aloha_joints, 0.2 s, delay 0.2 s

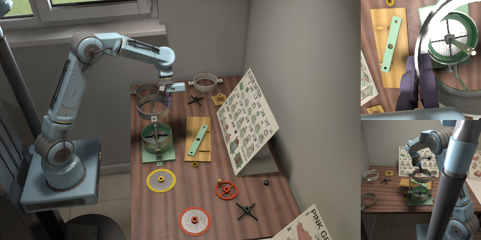R joints -38 29 -14 95 -40 81 -80, 515 166 248, 0 -42 -91, -100 1 0, 3. Torso joints 519. Camera 468 -950 1153, 6 74 -67, 99 -12 -4
[-0.668, 0.505, -0.244, 1.660, -0.697, 1.421, -1.395, 0.05, 0.519]

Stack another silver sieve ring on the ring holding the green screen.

[-0.663, 0.529, -0.237, 1.684, -0.679, 1.365, -1.358, 0.00, 0.519]
